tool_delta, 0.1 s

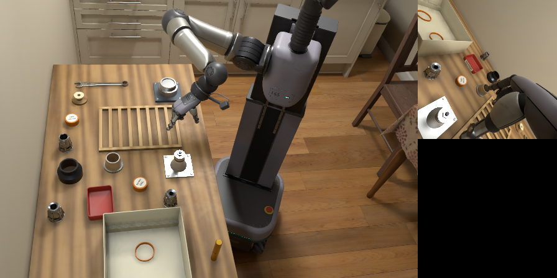R 43 945 870, 0 100 -1, -91 0 -42, 60, tips 13 -11 103, 13 88 104, 5 36 63, -8 34 56. Base. Camera 1164, 10 75 65, 99 -13 0

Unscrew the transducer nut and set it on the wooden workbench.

R500500508500500500501t500500500i501501500m500500500r500500500 B500500500
